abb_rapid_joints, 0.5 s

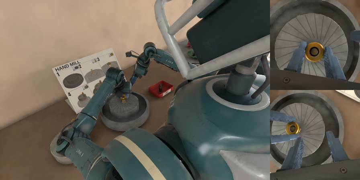R joints 58 33 -43 103 -116 91 5, 531 -113 185, 34 36 -87, 73 -69 -1, 44. L joints 62 13 -61 92 -128 86 22, 519 -39 130, 32 -31 -90, -69 -72 0, 34. Torso joints 378. Base. Camera -28 276 624, 65 -48 -59, -62 -78 -6
T_ROB_R: MoveAbsJ [57.6,32.6,-43.4,102.5,-116.3,90.6,4.8], vmax, fine, tool0;
T_ROB_R: g_MoveTo 43.6;
T_ROB_L: MoveAbsJ [62.3,12.5,-61.1,91.8,-128.1,86.4,21.6], vmax, fine, tool0;
T_ROB_L: g_MoveTo 34.1;
Set_torso [378.4];
Set_base [0.0,0.0,0.0];

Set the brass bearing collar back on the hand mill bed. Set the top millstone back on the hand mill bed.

T_ROB_L: MoveAbsJ [59.8,13.1,-62.8,90.9,-130.0,83.2,21.1], vmax, fine, tool0;
T_ROB_L: g_MoveTo 0.0;
Set_base [-0.1,0.0,0.0];
